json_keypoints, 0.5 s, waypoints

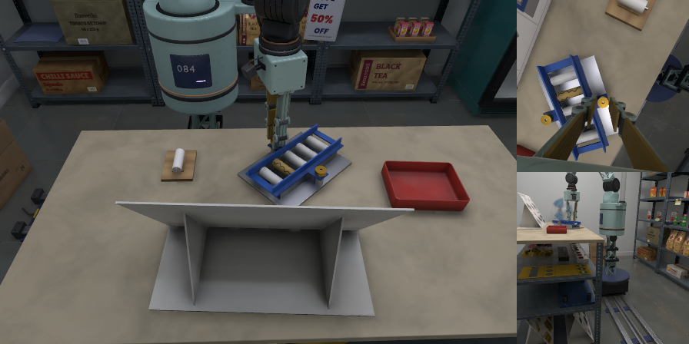R 475 254 921, 1 1 -100, -96 -28 -1, 33. Base. Camera 1178 183 1495, -70 3 -71, 3 100 1
{"arm": {"points": [474.4, 252.9, 1040.9, 500.3, 261.3, 921.1, 449.9, 246.5, 920.7]}, "base": [0.0, 0.0, 0.000]}

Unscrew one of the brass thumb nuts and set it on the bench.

{"arm": {"points": [474.0, 253.0, 1040.7, 495.3, 254.5, 920.8, 454.8, 253.0, 920.5]}}
